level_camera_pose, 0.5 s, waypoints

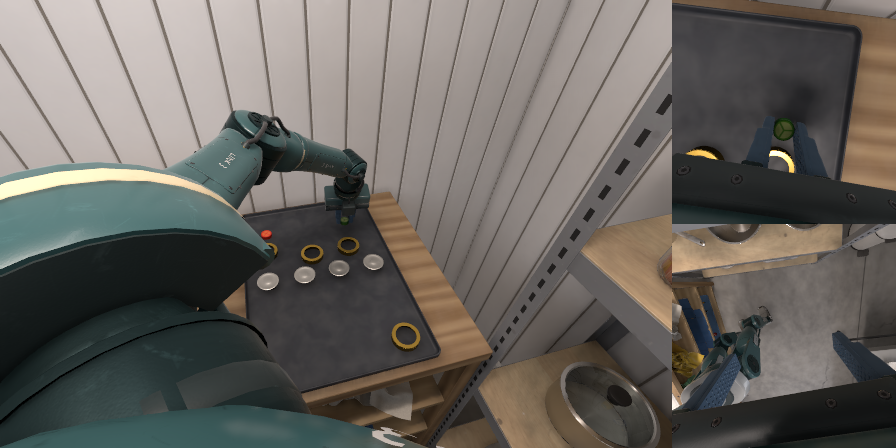R 339 197 -357, 0 100 0, 35 0 -94, 110. L 24 579 669, -3 96 26, 99 0 11, 24. Base. Head 50 42. Camera 634, 0 67 74, 100 0 0
R585549161500600500535500406110 L506645417497596526599500511024 B500500500 E500500

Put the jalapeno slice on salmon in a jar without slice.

L502634416496596526599500512022 E499500
